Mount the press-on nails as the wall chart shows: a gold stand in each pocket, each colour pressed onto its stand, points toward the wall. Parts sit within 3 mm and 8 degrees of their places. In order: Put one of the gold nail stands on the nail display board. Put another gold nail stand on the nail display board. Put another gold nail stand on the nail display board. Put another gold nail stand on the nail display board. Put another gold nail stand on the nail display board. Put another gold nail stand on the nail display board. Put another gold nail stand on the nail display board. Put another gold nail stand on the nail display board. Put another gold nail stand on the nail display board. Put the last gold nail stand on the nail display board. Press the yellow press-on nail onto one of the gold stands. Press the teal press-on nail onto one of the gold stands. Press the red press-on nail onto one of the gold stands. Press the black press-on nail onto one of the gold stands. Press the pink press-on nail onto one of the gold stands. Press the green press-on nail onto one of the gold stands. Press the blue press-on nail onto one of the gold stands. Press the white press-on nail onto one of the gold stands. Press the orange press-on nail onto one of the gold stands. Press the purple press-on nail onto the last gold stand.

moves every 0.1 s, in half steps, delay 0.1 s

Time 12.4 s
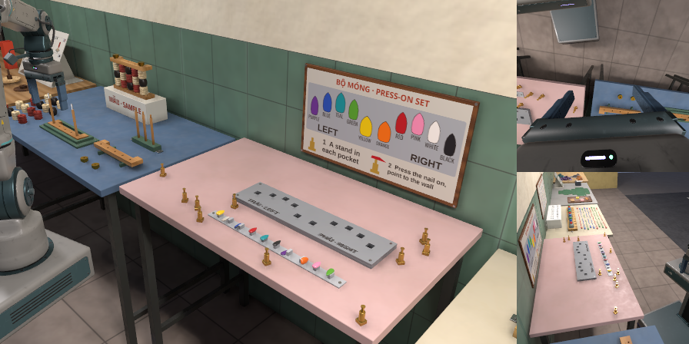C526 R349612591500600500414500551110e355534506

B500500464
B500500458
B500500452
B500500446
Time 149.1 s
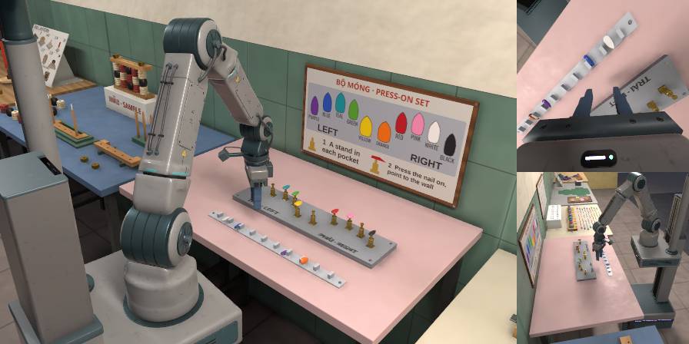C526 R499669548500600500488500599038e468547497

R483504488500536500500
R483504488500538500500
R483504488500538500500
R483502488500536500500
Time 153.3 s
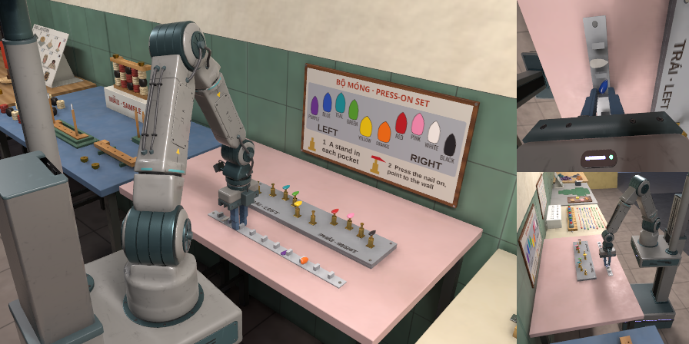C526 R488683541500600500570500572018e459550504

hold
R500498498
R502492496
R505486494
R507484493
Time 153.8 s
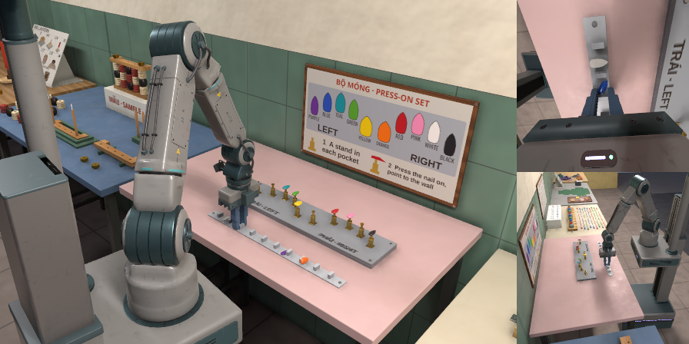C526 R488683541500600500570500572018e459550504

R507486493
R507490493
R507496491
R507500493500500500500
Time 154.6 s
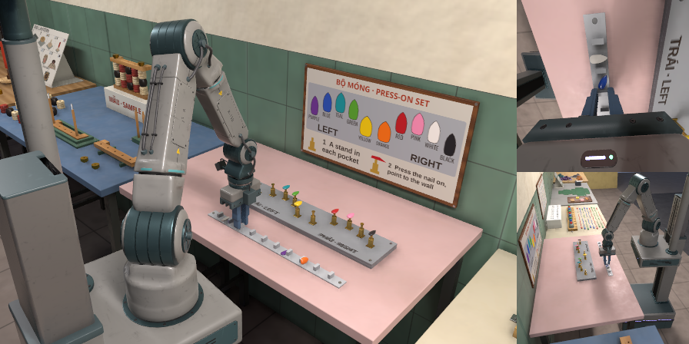C526 R489682540500600501569499572018e460549502

hold
hold
hold
R502506496498500500509
hold
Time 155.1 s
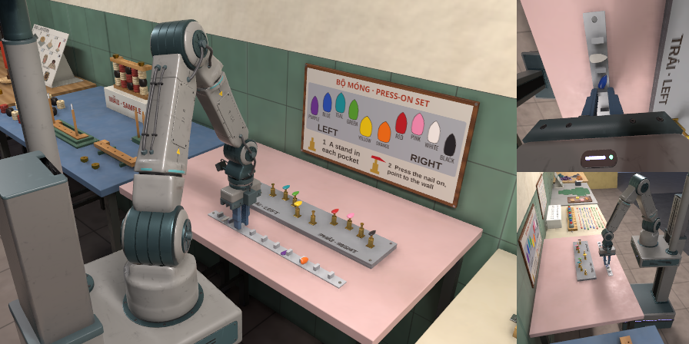C526 R489682540500600501570500572018e460549503

hold
hold
R500498500
R500490500
R498482502500498500500
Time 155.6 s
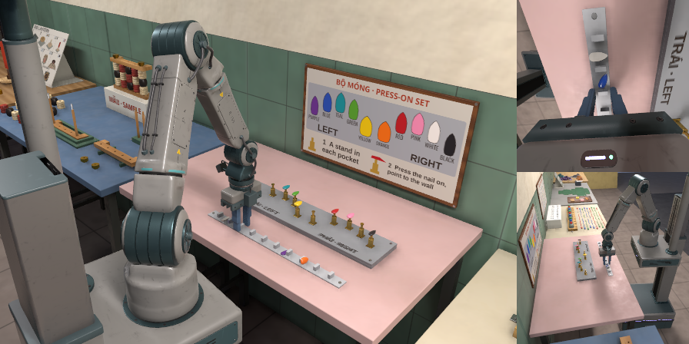C526 R489683539500600500570500572027e460549503

R493476509500490500500
R488476517500480500500
R484482521500472500500
R486490519500462500500
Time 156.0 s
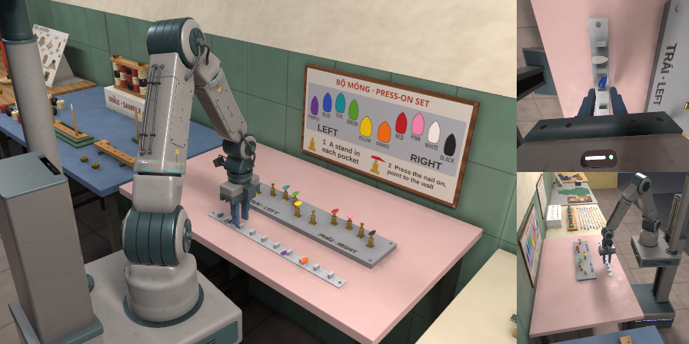C526 R488678541500600500564500577027e458547501

R493496511500438500500
R498498504500414500500
R500500500500404500500
R500500500500402500500
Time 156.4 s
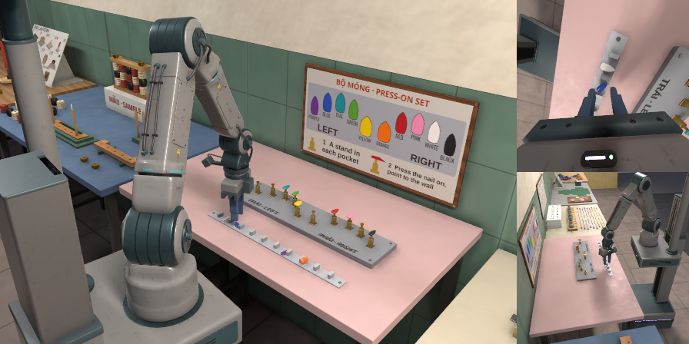C526 R486677544500600500524500597027e461547499

R500500500500402500500
R500500500500402502500
R500500500500402502500
R500500500500402500500
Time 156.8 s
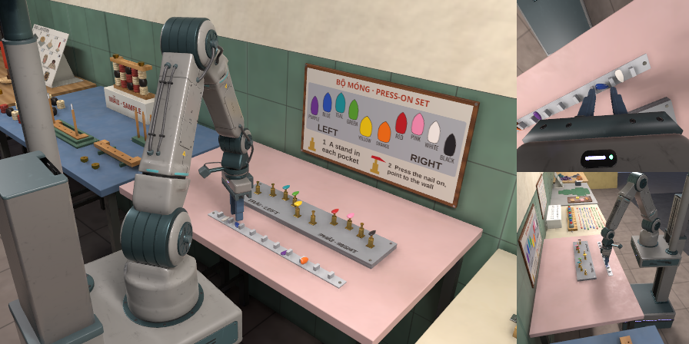C526 R486677544500600500453500588027e467546497

R500498500500402500500
R500498500500402500500
R500500500500402500500
R500500498500406500500
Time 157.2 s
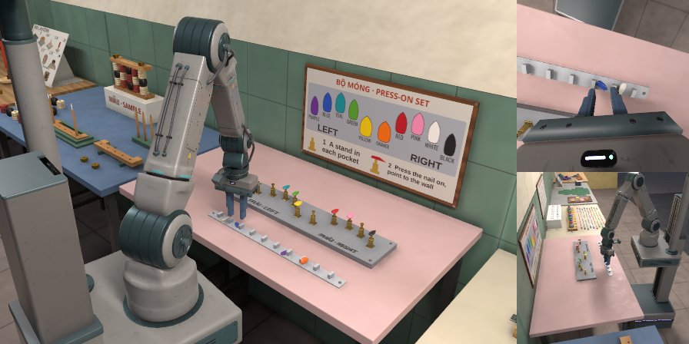C526 R486677544500600500406500534027e473546495

R500500500500424500500
R500500500500444500500
R500500500500462500500
R500500498500478500500
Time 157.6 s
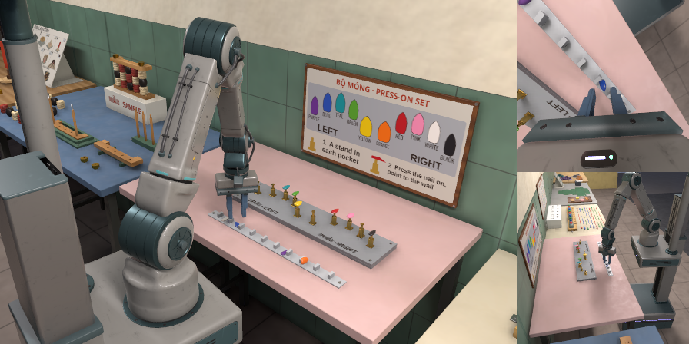C526 R486677544500600500403500477027e478547493

R500500500500490500500
hold
hold
hold
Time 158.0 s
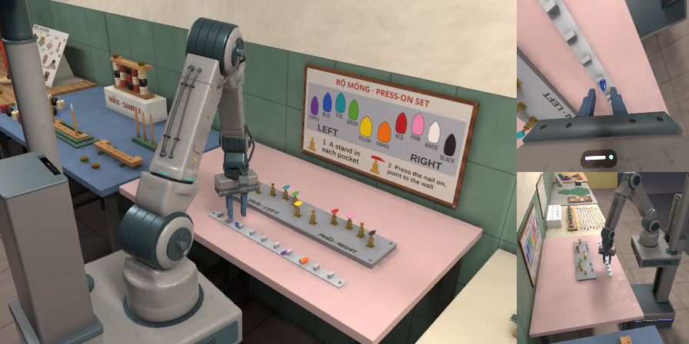C526 R486677544500600500406500467027e479547493

R500514496500500500495
R500528496
R500532498
R500524498500498500500
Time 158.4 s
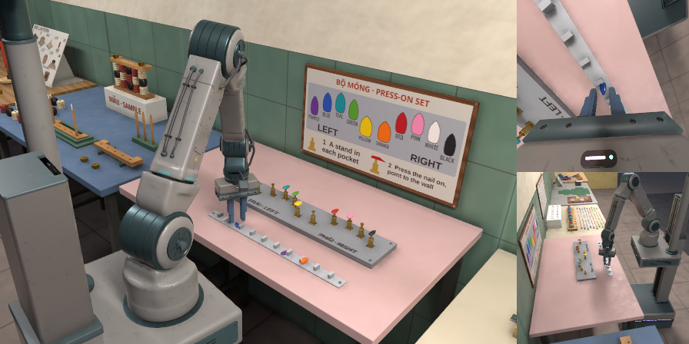C526 R486681543500600500406500467022e479548495

R500514498
R500508500
hold
hold
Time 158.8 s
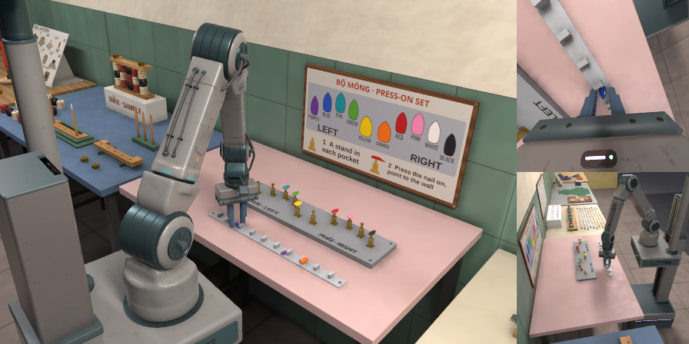C526 R486684543500600500406500466022e480550497

hold
R500500500500500500478
hold
hold
hold
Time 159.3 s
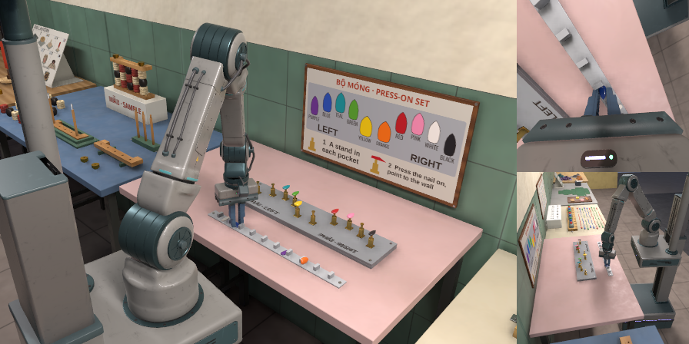C526 R486684543500600500406500466012e480550498

R500486500
R502464500
R505448507500508500500
R514446519500518500500
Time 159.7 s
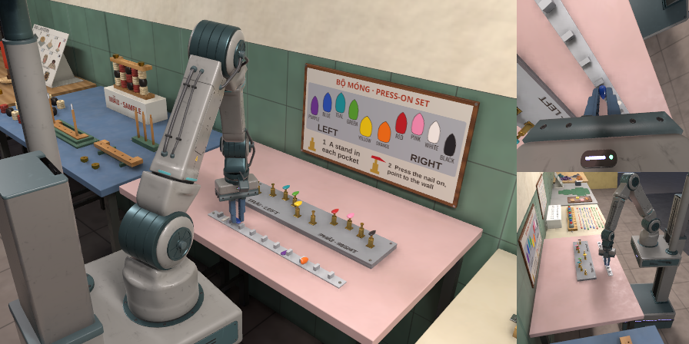C526 R486679543500600500406500466012e479549495

R523456534500526500500
R528470543500532500500
R530482545500536502500
R532488545500538500500
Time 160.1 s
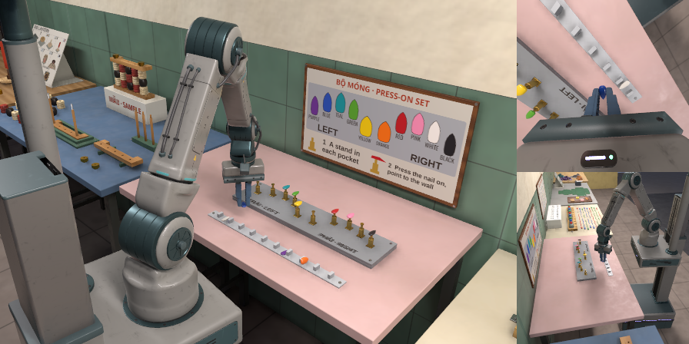C526 R491670551500600500401500487012e478547492

R532490545500538500500
R530490547500538500500
R532490547500538500500
R532490547502538498500
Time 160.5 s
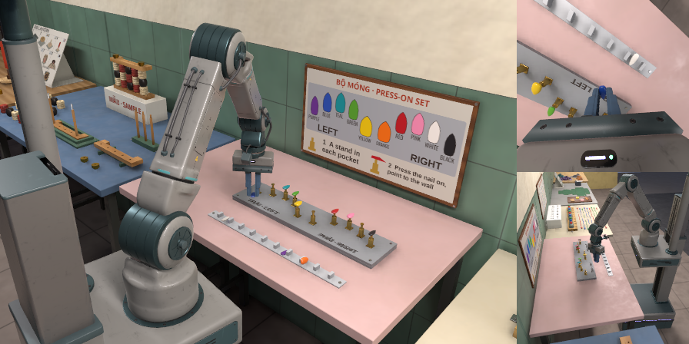C526 R498668561500600499401500515012e480550498

R530492545502538498500
R532490545500538500500
R532492547500538500500
R532492547500538500500
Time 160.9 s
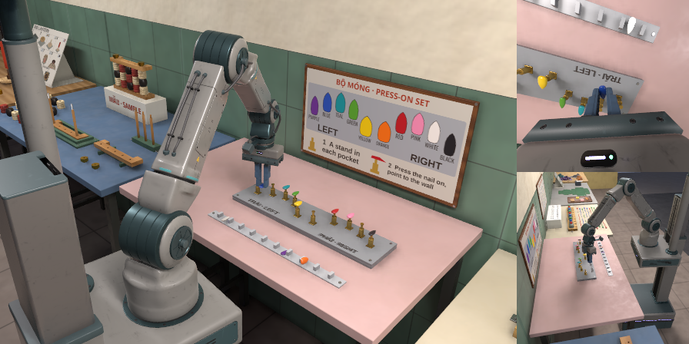C526 R505666571500600500410500543012e481555503

R530496545500536500500
R528502541500532500500
R523510532502526500500
R514516521502518500500
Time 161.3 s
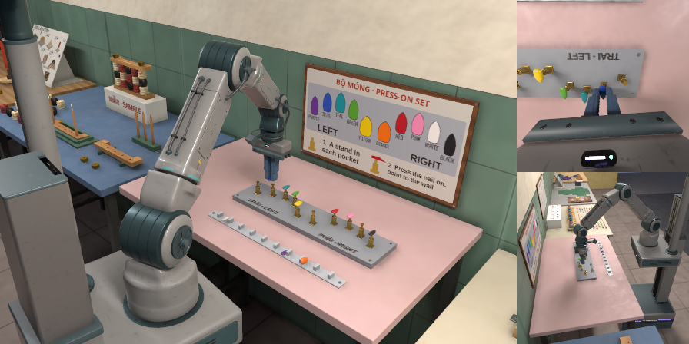C526 R511666580500600500423500564012e482561510

R507516511500510498500
R502514504
R500508502
hold
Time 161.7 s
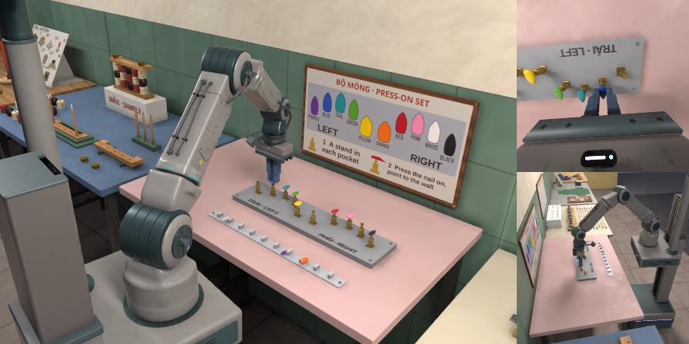C526 R512669582500600500428500569012e483564513

hold
hold
R502504498
R502510498
R500518500500498502500
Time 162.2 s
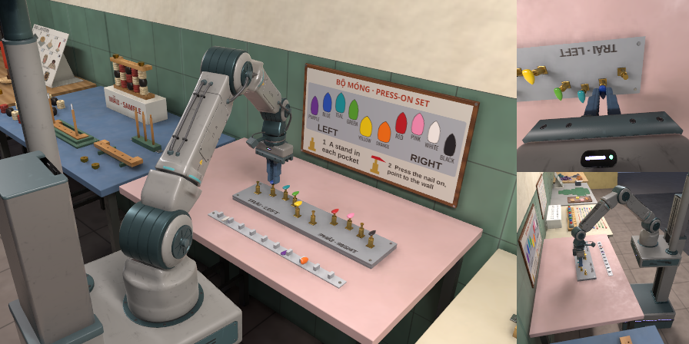C526 R513669582501600500428500569012e483565514

R500520500
R500516500500500500500
R500516498
hold
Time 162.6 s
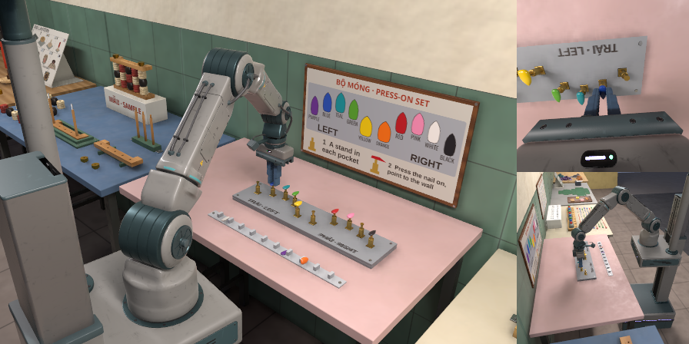C526 R513671582500600500427500569012e484566514

hold
R500504500
R500494500
R500492500
R500492498
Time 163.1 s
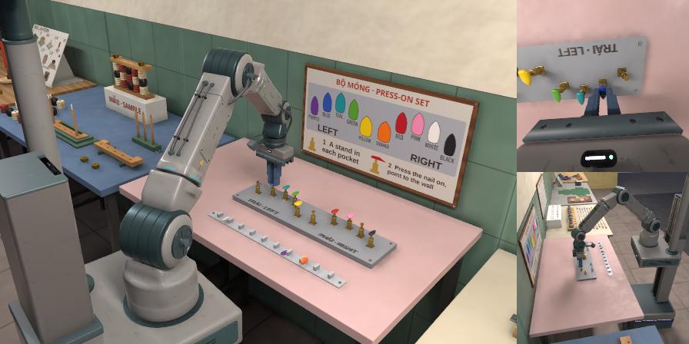C526 R513671582500600500427500569012e483566514

hold
hold
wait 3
R500504500
R500510500
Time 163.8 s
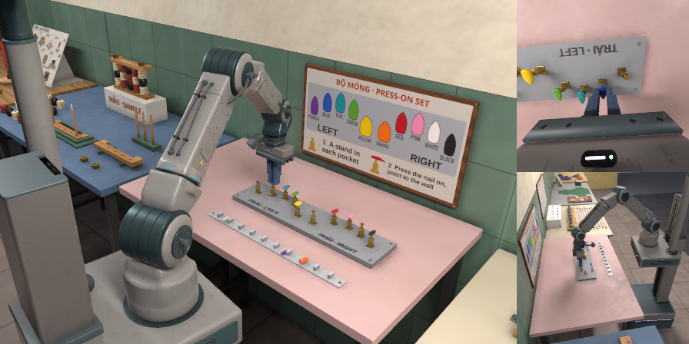C526 R513670582500600500427500569012e483565514

hold
hold
hold
R500502500500500500525
hold
